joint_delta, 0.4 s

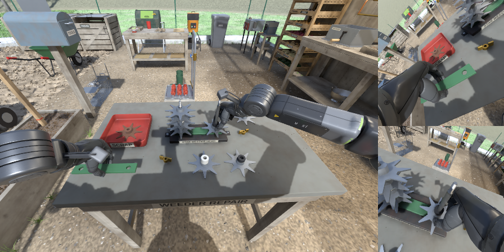R joints 96 46 -88 98 -114 55 -113, 603 -142 57, 1 35 -94, 100 -3 0, 25, tips 16 19 124, 15 74 126, 6 44 67, -10 41 58, -22 41 53. L joints 94 71 -80 139 59 -81 69, 412 239 63, 0 0 -100, -100 0 0, 25, tips 15 -26 125, 24 -66 126, 6 -67 126, -10 -43 56, -22 -42 51. Torso joints 202. Base. Head -3 34. Camera 150 -3 454, 75 -4 -66, -5 -100 1

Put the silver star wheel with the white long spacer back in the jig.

R510499505500511510496502t499499500i500502500m500500507r500500505l501498506 L501500501500502499500485t503480494i499512496m499507498r500501500l500500500 B500500500 E499500
